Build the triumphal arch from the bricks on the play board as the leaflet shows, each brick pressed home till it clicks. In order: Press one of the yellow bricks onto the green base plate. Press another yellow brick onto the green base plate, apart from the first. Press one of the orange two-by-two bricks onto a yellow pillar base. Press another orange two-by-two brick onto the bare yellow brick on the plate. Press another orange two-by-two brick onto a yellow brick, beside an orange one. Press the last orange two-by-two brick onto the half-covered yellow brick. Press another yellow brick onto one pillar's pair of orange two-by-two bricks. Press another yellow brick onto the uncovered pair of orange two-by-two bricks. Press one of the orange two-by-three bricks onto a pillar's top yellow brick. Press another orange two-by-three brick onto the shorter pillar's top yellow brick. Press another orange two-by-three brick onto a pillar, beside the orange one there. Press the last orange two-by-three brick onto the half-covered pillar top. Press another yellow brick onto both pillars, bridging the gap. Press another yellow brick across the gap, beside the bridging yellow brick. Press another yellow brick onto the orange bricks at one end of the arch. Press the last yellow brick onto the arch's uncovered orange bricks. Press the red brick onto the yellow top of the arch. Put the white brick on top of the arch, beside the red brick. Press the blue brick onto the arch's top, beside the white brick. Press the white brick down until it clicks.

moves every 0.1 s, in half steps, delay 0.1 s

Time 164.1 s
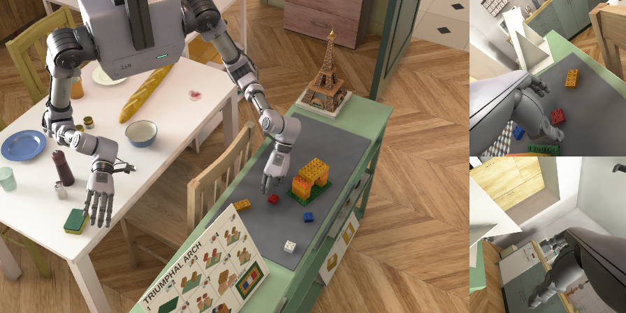C547 R394814487482571432533439428096t515488623i526605624m505606625r484606622l460602603e336814593 L522869566500600499546501589080t515501624i525406625m505405625r489460566l473462559e497811657

L448512478500538500500
L448512478500538500500
L448512478500538500500
L449514480502536499500
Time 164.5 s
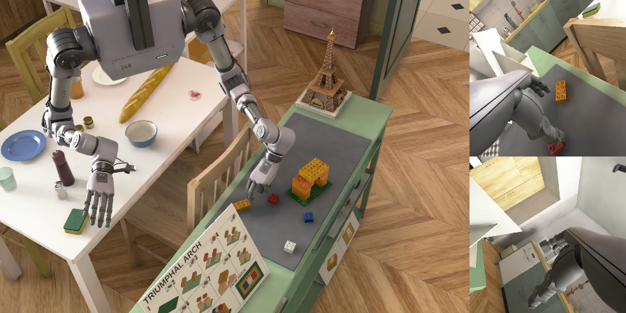C547 R394814487482571432533439428096t515488623i526605624m505606625r484606622l460602603e336814593 L511872562500600499569501572080t515501624i525406625m505405625r489460566l473462559e489816646

L449514480502536499500
L452516480500534500500
L460518482500530500500
L472522488502522499500
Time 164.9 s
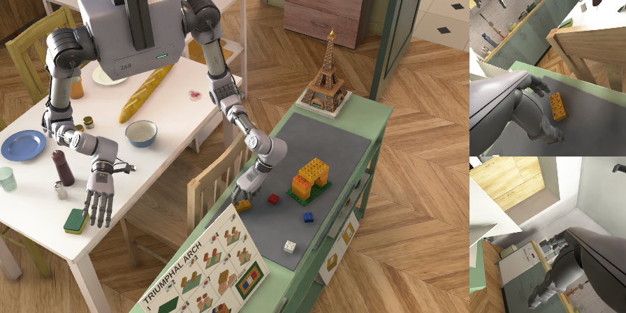C547 R394814487482571432533439428096t515488623i526605624m505606625r484606622l460602603e336814593 L499876557500600499587500549080t515501624i525406625m505405625r489460566l473462559e479819632

L481522491502514499500
L490518497500508500500
L497512500
L500506500
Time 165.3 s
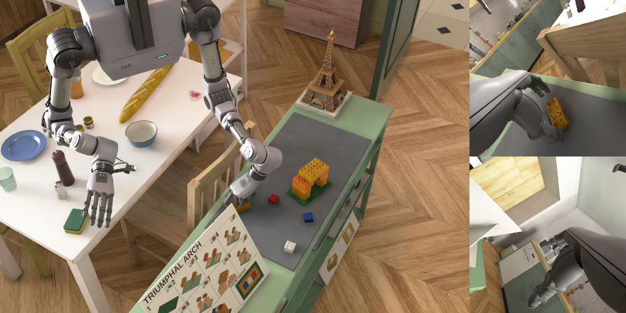C547 R394814487482571432533439428096t515488623i526605624m505606625r484606622l460602603e336814593 L496879555500600500592500540080t515501624i525406625m505405625r489460566l473462559e476819628

hold
hold
L502508499t500496500i500502500m500502500
L503516500t500493500i500505500m500505500
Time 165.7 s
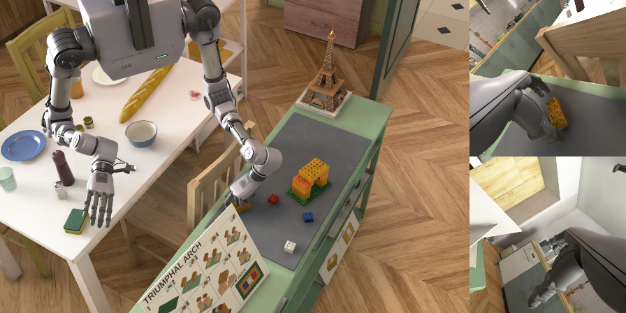C547 R394814487482571432533439428096t515488623i526605624m505606625r484606622l460602603e336814593 L496880555500600499592500540080t515501624i525406625m505405625r489460566l473462559e476819628

L502518499i499505500m500505500
L502516499t500494500i500505500m500505500
L500512500t500494500i500505500m500505500
L500508500t500494500i500505500m500505500
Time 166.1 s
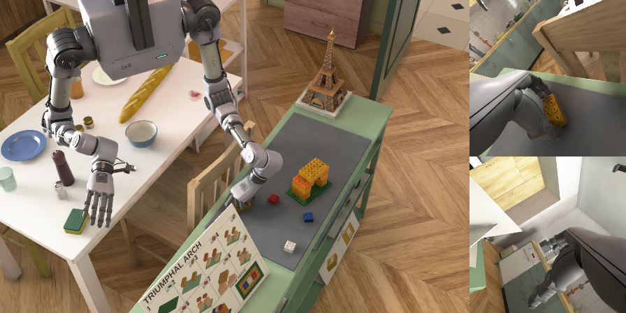C547 R394814487482571432533439428096t515488623i526605624m505606625r484606622l460602603e336814593 L496884555500600500592500540067t515493624i524412625m505411625r489460566l473462559e477818627

Lt500495500i500505500m500505500
Lt500500501i500501500m500505500
Lt501484499i499508500m500507499r500500499
Lt502466494i499516499m500514497r500500497l500500497
Lt504452486i498523497m500521495
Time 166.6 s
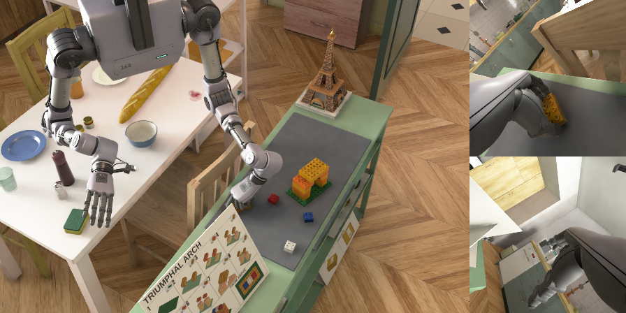C547 R394814487482571432533439428096t515488623i526605624m505606625r484606622l460602603e336814593 L496885555500600500592500540059t515490625i524416625m505416625r489460565l473462559e477818627

L500500500501500502500t504454486r500500497
L500498500t505454485i498525496m500524494r500500497l500500498
L501494502l500500498
L506484501500494500500r500500497l500500498
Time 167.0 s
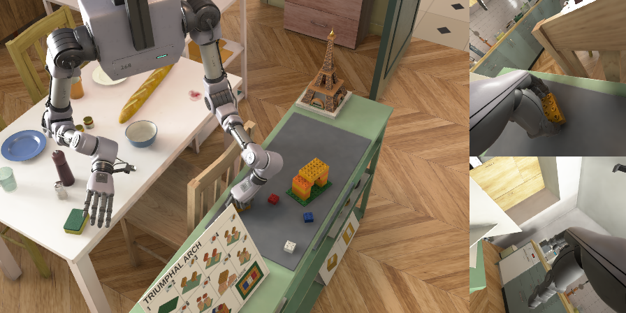C547 R394814487482571432533439428096t515488623i526605624m505606625r484606622l460602603e336814593 L496884555500600500592500540057t514488624i524416625m505416625r489460561l473462555e477818627

L512476504500488500500
L522470507500480500500t506454485r500499497l500499498
L530466508500472500500
L536468509500466500500
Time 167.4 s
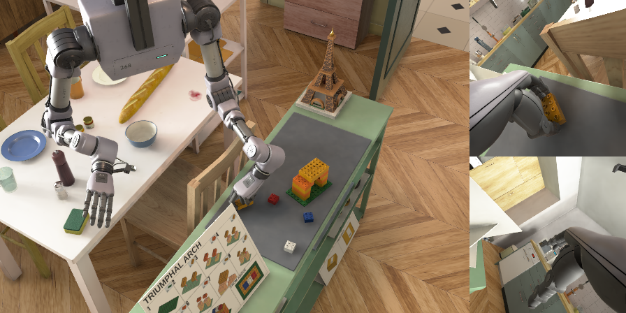C547 R394814487482571432533439428096t515488623i526605624m505606625r484606622l460602603e336814593 L499879556500600500587500550057t514488624i524416625m505416625r488459558l473462553e479818631

L539472509500462500500r500499498l500499498
L539478509500462500500
L539482509500462500500
L541486510500460500500
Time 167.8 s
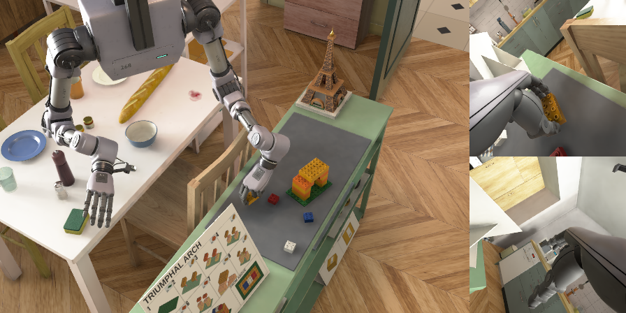C547 R394814487482571432533439428096t515488623i526605624m505606625r484606622l460602603e335814593 L507873558500600500570500572057t514488624i524416625m505416625r488458556l472460551e484818640

L541488510500460500500
L540490511500460500500
L539492509499462498500
L539492509499462498500
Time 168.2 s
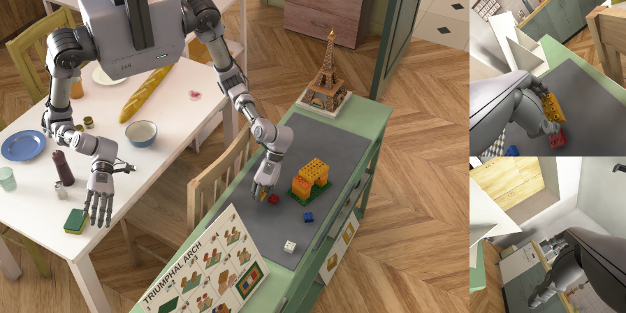C547 R394814487482571432533439428096t515488623i526605624m505606625r484606622l460602603e335814593 L516871560499600500546500589057t514488624i524416625m505416625r488458556l472460551e489816648

L541490510500462500500
L541490510500462500500
L540488508499462498500
L539488509499460498500
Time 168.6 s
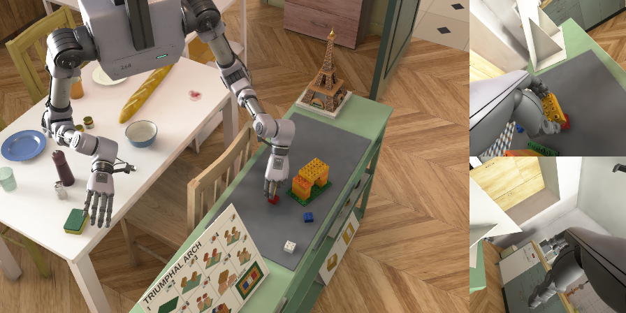C547 R394814487482571432533439428096t515488623i526605624m505606625r484606622l460602603e336814593 L525869562499600500519500598057t514488624i524416625m505416625r488458556l472460551e491814654

L539486509500462500500
L539482509500462500500
L540482511502462499500
L540482511502460499500
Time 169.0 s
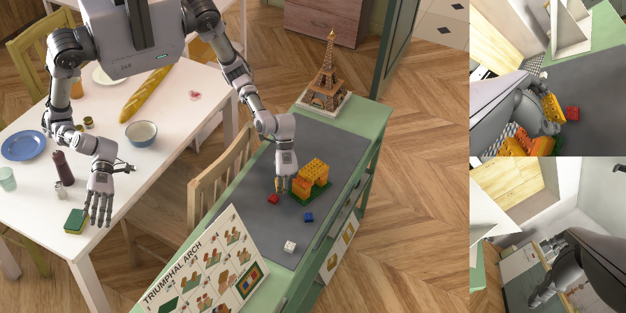C547 R394814487482571432533439428096t515488623i526605624m505606625r484606622l460602603e336814593 L533865564499600500491500600057t514488624i524416625m505416625r488458556l472460551e493812658

L540480508499460498500t507454485r500499500l500499500
L540478508499462498500
L539480509500462500500
L539480509500462500500
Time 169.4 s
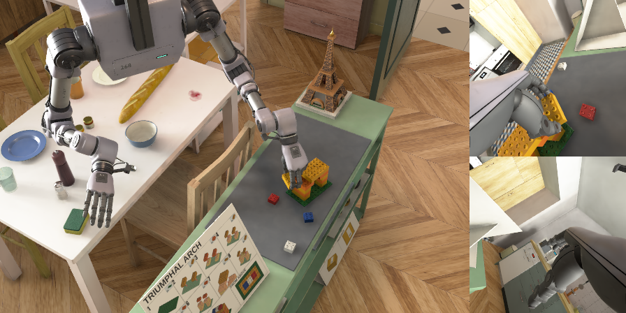C547 R394814487482571432533439428096t515488623i526605624m505606625r484606622l460602603e336814593 L542861566500600500463500593057t516488624i524416625m505416625r488457556l472460551e495811660

L539482509500462500500
L536486509502466499500
L529488506502470499500
L521490505500478500500
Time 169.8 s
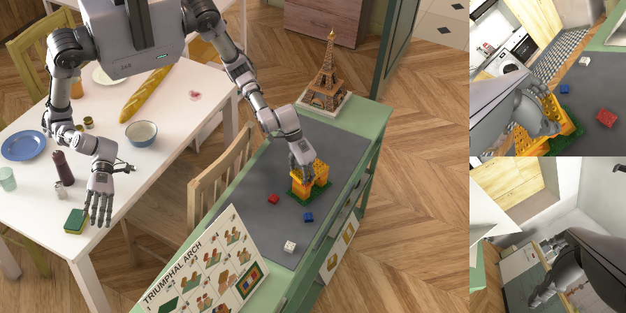C547 R394814487482571432533439428096t515488623i526605624m505606625r484606622l460602603e336814593 L550857568500600500440500580057t516488624i524416625m505416625r488457556l472459551e497810660

L514496502500486500500
L508502501502492499500
L503504500
L498504501
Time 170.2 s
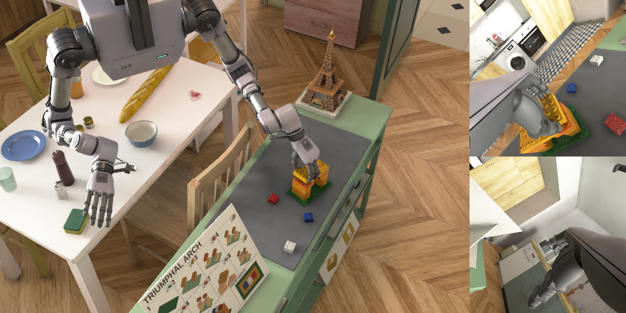C547 R394814487482571432533439428096t515488623i526605624m505606625r484606622l460602603e336814593 L552857569500600500432500573057t516488624i524416625m505416625r488457556l472459551e497811658

hold
hold
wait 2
L500504503500502500500
L498510504
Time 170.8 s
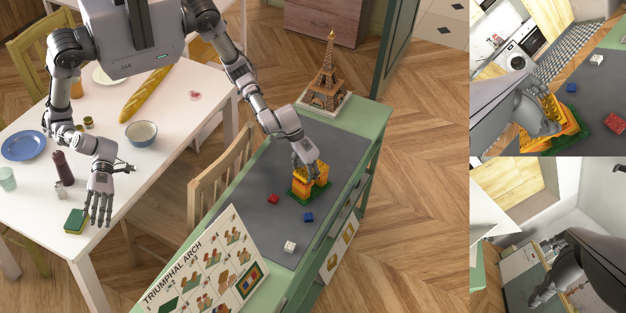C547 R394814487482571432533439428096t515488623i526605624m505606625r484606622l460602603e336814593 L552857569500600500432500573057t516488624i524416625m505416625r488457556l472459551e496811658

L498518504500502500500t504454485m500523494
L498522501
L500520500
L503516500
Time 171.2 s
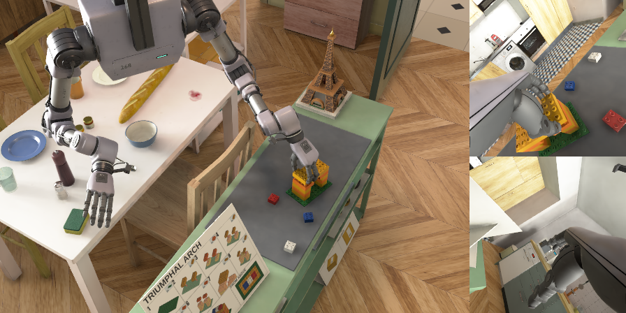C547 R394814487482571432533439428096t515488623i526605624m505606625r484606622l460602603e336814593 L552860569500600500433500574057t515488624i524416625m505416625r488457556l472459551e495811659

L503512500
L501508502
L503504500
L503502500501500502500
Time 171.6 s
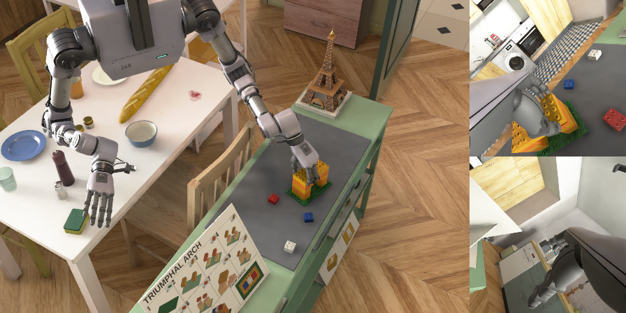C547 R394814487482571432533439428096t515488623i526605624m505606625r484606622l460602603e336814593 L552863569500600500433500574057t515488624i524416625m505416625r488457556l472459551e495811658

L501502502
L501504504
L496504505
L495504506
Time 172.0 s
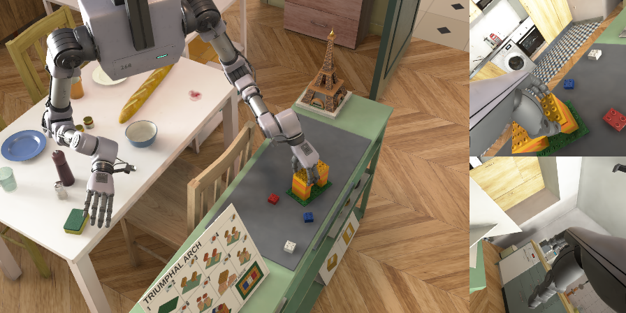C547 R394814487482571432533439428096t515488623i526605624m505606625r484606622l460602603e336814593 L552863569500600500433499575057t515488624i524416625m505416625r488457556l472459551e495811658

L496504501
hold
L497506500
L498512501501500502500
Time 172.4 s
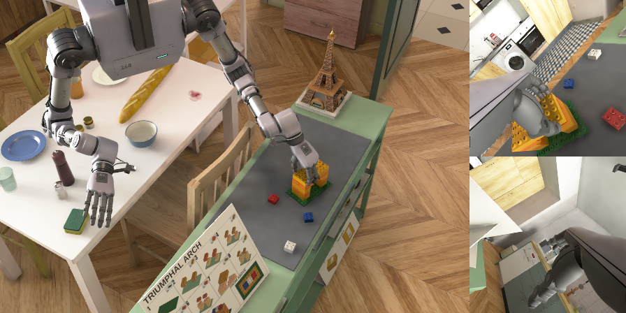C547 R394814487482571432533439428096t515488623i526605624m505606625r484606622l460602603e336814593 L552863570500600501433499574057t515488624i524416625m505416625r488457556l472459551e495811658

L498518504
L495526506502500503500
L493532507
L491534509505500504500
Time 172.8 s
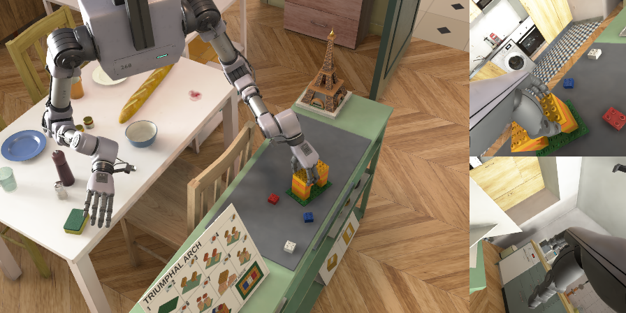C547 R394814487482571432533439428096t515488623i526605624m505606625r484606622l460602603e336814593 L552864570499600501433499574057t515488624i524416625m505416625r488457556l472459551e494811658

L491532511
hold
L491530511502498503500
hold
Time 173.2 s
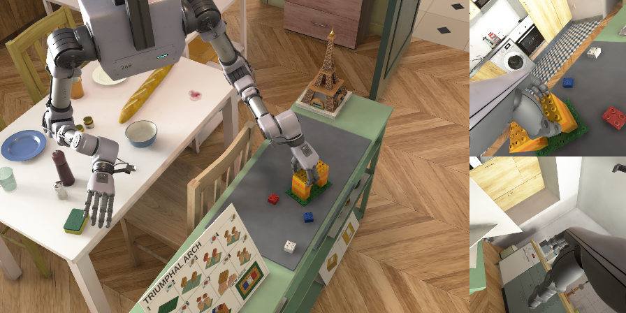C547 R394814487482571432532439428096t515488623i526605624m505606625r484606622l460602603e336814593 L552864570499600501433498575057t515489624i524417625m505417624r488457556l472459551e494812657

hold
L495516506501500502500t503463491i499518498m500517497
L498502501500500500500t501487499i500506500m500506500
L499500498t500501500i500499500m500501500
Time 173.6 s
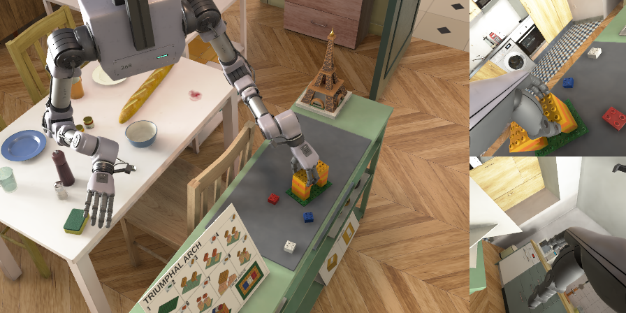C547 R394814487482571432532439428096t515488623i526605624m505606625r484606622l460602603e336814593 L552864570499600501433499574057t515489624i524417625m505417624r488457556l472459551e494812658

L499500498m500500499
L500498500m500500499
L500496500t500499500i500499500m500499500
L500490500t500502499i500497500m500497500
